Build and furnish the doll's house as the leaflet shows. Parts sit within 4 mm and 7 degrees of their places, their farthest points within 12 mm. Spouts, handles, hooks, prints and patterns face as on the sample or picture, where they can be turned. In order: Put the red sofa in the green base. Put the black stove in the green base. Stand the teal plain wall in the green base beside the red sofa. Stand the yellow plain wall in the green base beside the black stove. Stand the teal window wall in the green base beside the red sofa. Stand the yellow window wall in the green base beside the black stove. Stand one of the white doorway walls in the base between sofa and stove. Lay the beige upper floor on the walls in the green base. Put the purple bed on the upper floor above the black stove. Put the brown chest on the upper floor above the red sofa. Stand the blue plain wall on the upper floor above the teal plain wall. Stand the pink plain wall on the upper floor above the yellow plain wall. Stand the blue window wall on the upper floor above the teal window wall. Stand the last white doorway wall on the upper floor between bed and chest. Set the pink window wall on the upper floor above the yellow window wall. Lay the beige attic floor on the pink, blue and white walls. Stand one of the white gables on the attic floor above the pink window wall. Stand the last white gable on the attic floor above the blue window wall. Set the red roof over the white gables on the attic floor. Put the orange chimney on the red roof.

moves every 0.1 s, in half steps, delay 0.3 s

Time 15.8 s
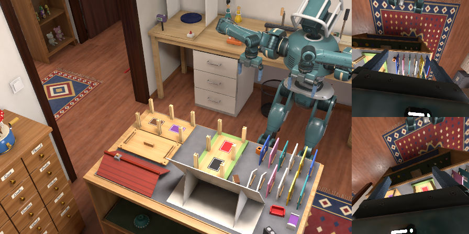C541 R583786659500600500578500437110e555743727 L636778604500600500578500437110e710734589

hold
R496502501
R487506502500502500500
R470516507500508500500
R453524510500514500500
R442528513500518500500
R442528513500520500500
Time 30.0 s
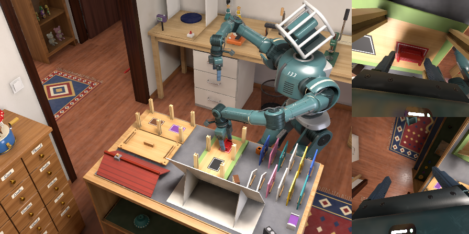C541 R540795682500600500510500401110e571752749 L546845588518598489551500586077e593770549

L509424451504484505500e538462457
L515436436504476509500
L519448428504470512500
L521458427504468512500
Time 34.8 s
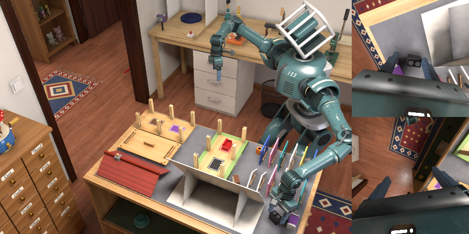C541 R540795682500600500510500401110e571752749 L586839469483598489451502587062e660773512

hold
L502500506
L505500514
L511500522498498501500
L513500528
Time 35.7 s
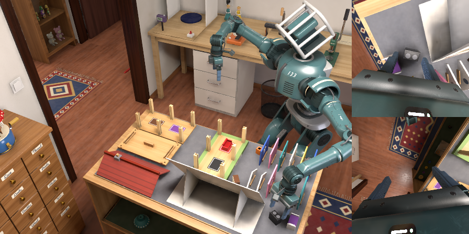C541 R540795682500600500510500401110e571752749 L588839475483598488451502587062e666773512

hold
hold
L499510498
L498522497
L494536495
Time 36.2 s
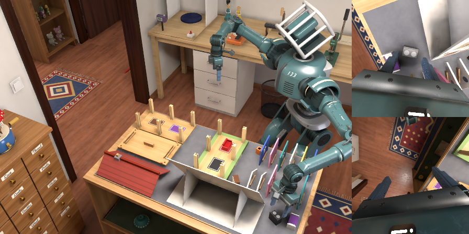C541 R540795682500600500510500401110e571752749 L589839477483598488450502587062e667774512

L491542494e480498500
L494536495e483498500
L498522497e491500502
L499510498e494502499
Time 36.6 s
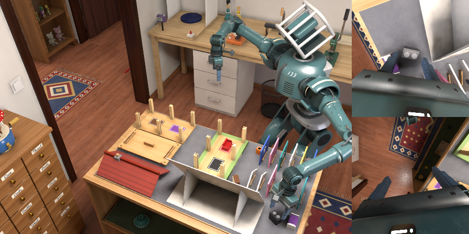C541 R540795682500600500510500401110e571752749 L589844476483598488450502587062e666774512

Le498500501
L500500500
L501500502500498500479
hold
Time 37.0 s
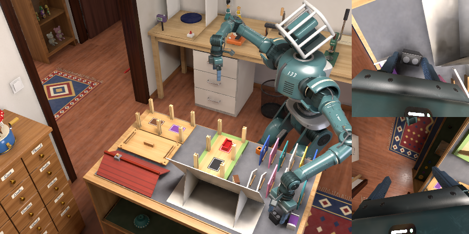C541 R540795682500600500510500401110e571752749 L588849475483598488450502587062e663774512

hold
hold
hold
hold
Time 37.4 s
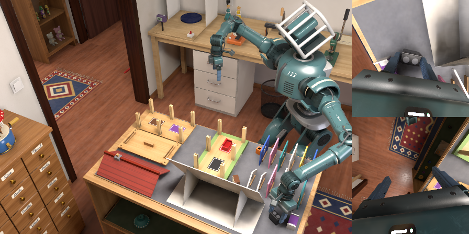C541 R540795682500600500510500401110e571752749 L588849475483598488450502586050e663774512

L500498500500500500493
L500488500500500500504
L498474501
L500458503500502500500
L499442506500506500500
L495422514500512500500
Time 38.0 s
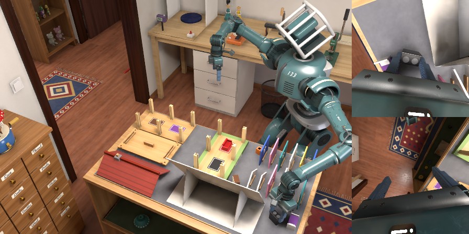C541 R540795682500600500510500401110e571752749 L588848475483598488449502586047e663774512

L492412523500520500500
L489416538502528499500
L485428554502532499500
L480448570500534500500
